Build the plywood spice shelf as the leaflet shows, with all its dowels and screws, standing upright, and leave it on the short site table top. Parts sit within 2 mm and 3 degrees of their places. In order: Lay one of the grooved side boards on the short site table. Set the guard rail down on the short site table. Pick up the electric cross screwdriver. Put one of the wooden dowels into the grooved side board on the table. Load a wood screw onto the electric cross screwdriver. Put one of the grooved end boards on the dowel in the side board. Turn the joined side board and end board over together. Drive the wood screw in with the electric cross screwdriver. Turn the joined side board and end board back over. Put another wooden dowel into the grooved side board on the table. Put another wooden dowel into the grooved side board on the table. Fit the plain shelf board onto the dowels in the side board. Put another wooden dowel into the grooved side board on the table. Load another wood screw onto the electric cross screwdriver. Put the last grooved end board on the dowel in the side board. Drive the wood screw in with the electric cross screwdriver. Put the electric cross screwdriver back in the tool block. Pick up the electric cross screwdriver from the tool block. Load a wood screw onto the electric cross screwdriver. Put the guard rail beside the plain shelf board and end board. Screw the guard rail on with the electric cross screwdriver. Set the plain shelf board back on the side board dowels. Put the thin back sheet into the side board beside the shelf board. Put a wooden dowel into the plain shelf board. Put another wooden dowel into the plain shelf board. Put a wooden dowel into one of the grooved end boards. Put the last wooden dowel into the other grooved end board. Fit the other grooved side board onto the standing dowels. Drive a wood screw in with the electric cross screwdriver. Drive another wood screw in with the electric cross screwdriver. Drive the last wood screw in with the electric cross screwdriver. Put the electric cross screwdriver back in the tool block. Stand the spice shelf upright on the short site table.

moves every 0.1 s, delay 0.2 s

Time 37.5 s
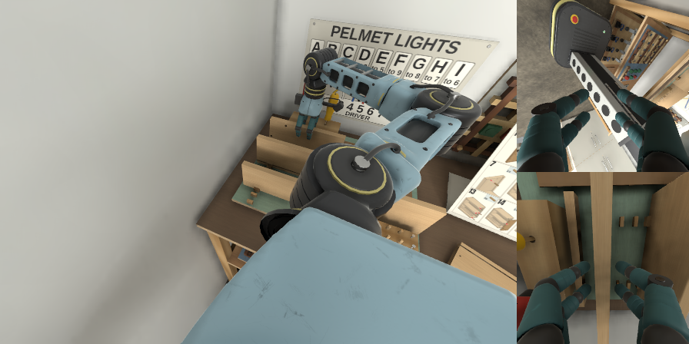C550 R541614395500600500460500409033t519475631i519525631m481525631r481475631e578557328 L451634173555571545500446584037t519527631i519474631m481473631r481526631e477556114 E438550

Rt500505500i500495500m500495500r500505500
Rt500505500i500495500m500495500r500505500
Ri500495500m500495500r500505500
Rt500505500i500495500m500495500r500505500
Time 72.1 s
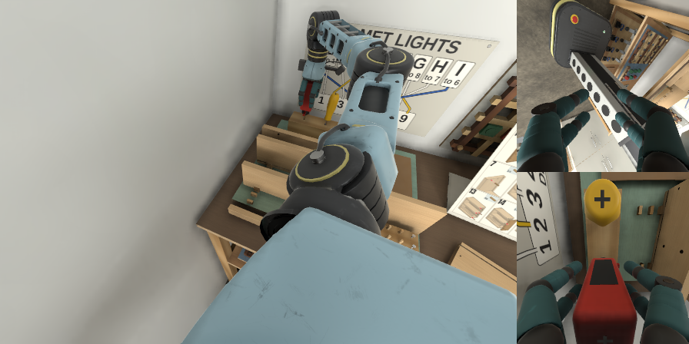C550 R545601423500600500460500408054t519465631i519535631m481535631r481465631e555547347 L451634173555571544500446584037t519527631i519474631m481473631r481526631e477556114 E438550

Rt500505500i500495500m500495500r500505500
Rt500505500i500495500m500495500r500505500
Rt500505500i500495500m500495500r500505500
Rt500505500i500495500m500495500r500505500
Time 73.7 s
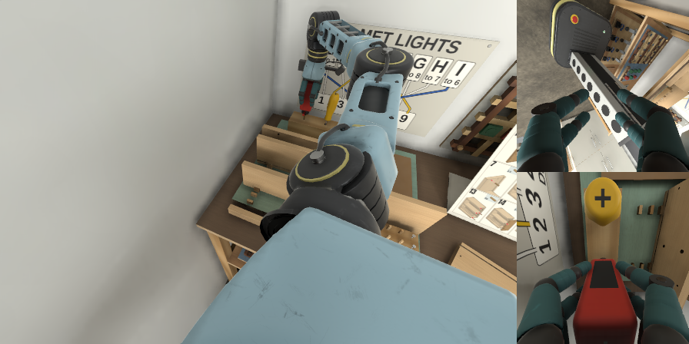C550 R545601423500600500460500408031t519478629i519525630m481526631r481475630e555547347 L451634173555571544500447584037t519527631i519474631m481473631r481526631e477556114 E438550

hold
R499497499
hold
hold
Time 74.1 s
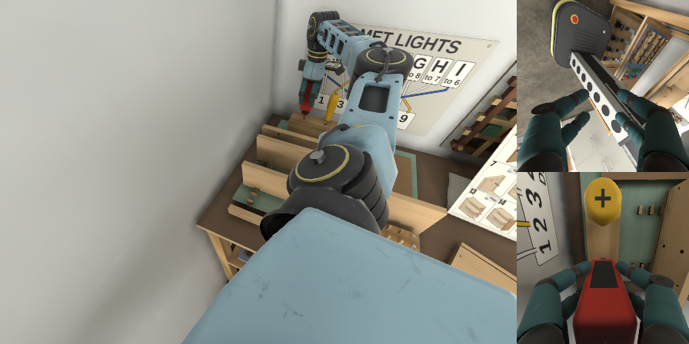C550 R545601423500600500460500408031t519478629i519525630m481526631r481475630e555547347 L451634173555571544500447585037t519527631i519474631m481473631r481526631e477556113 E438550

hold
hold
hold
hold
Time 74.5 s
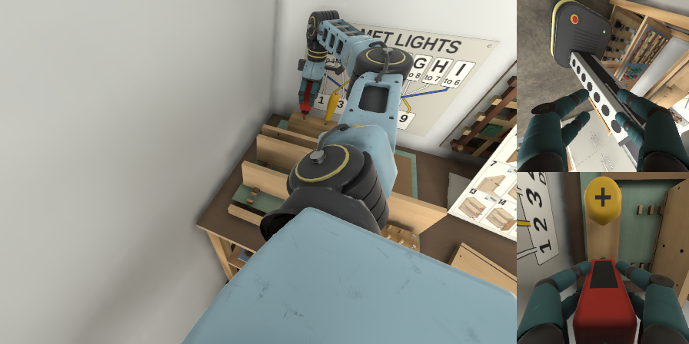C550 R544601423500600500460500408031t519478629i519525630m481526631r481475630e555547347 L451634173555571544500447585037t519527631i519474631m481473631r481526631e477556113 E438550

hold
hold
R500494498e501499500 L500496499e501496501
R500487498e501492500 L500489499e500489500
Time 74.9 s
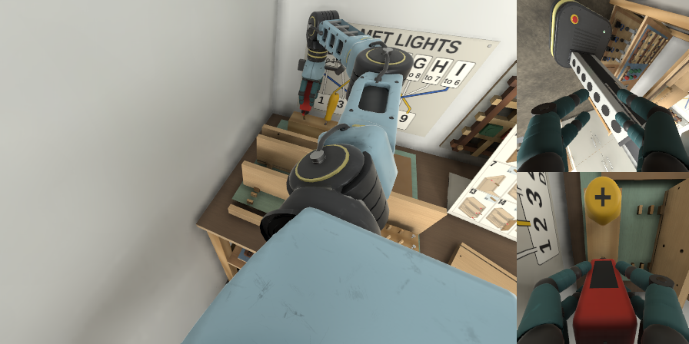C550 R544601423500600500460500408031t519478629i519525630m481526631r481475630e555547347 L451634173555571544500447585037t519527631i519474631m481473631r481526631e477556113 E438550

R500477498e501483500 L500480499e501481500
R500470499e500477500 L500473499e502476500
R500466499t499530486i500453470m500451468r500548469e500474500 L500470499e502473500
R500467499t499532485i500451467m500449465r500549466e499472500 L500470499e501472500
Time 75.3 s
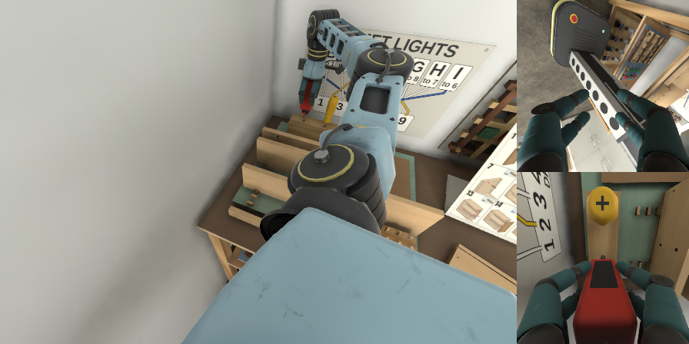C550 R545600423500600500460500408031t519478629i519525630m481526631r481475630e555548347 L451633172555571544500447585037t519527631i519474631m481473631r481526631e477557113 E438550

R500469499t499535481i500448460m500446458r500552459e500472500 L500471499e500472500
R500470498t499536479i500447457m500445455r500554456e500472500 L500473498e499472500
R499472498e500474500 L499475498e499474500
R499476498t499536480i500447458e500476500 L499479498e499477500
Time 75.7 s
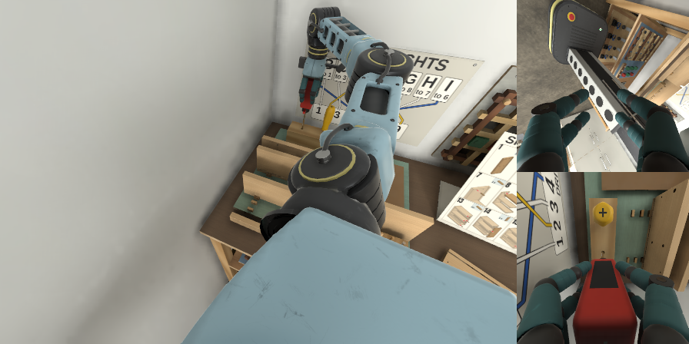C550 R545599423500600500460500408030t519478629i519524630m481526630r481476630e555549347 L451632173555571544500447585037t519527631i519474631m481473631r481526631e478557114 E438550

R499482498e501478500 L499484499e497480500
L500492499
R500495499
hold
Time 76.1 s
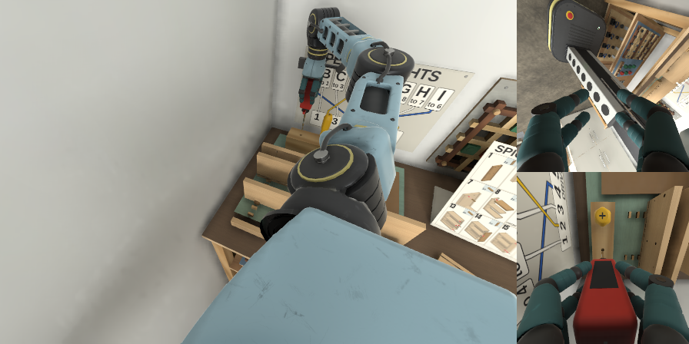C550 R544599423500600500460500408030t519478629i519524630m481526630r481476630e555548347 L451633172555571544500447585037t519527631i519474631m481473631r481526631e477556113 E438550

hold
hold
R498490493
R495482488
R492471479
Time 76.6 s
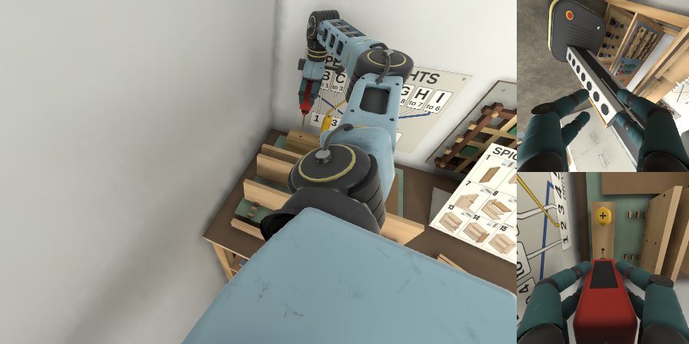C550 R544600423500600500460500408030t519478629i519524630m481526630r481476630e555547347 L451633172555571544500447585037t519527631i519474631m481473631r481526631e477556113 E438550

R488464472
R483465462
R478472454
R474482447
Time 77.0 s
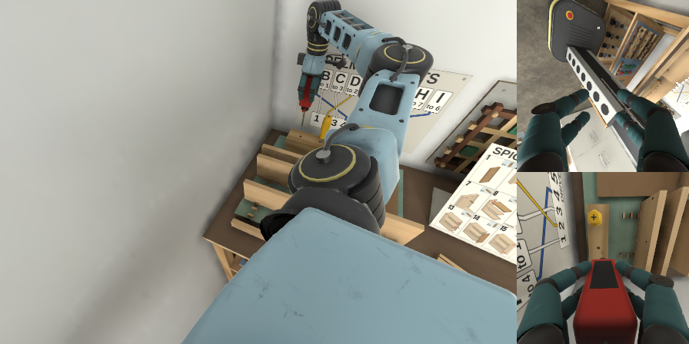C550 R542593417501600500460501408030t519478629i519524630m481526630r481476630e561544343 L451633172555571544500447585037t519527631i519474631m481473631r481526631e477556113 E438550

R472489443
R471493441e523492474
R471494441
R471494442
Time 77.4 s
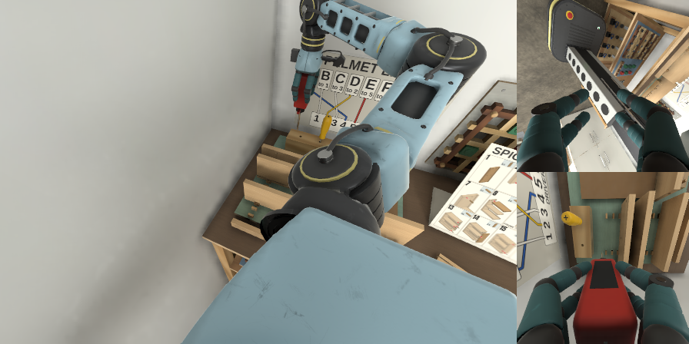C550 R534586401501600501460502408030t519478629i519524630m481526630r481476630e571538334 L451634173555571544500447585037t519527631i519474631m481473631r481526631e477556114 E438550

R471495442
R470495442
R471495443e508500489
R475495451
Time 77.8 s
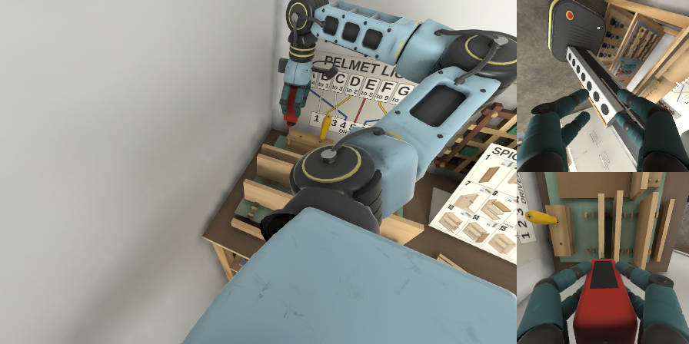C550 R524584381501600501460502408030t519478629i519524630m481526630r481476630e577535326 L451634173555571544500447585037t519527631i519474631m481473631r481526631e477556114 E438550

R481496462
R489497478
R495498490
hold
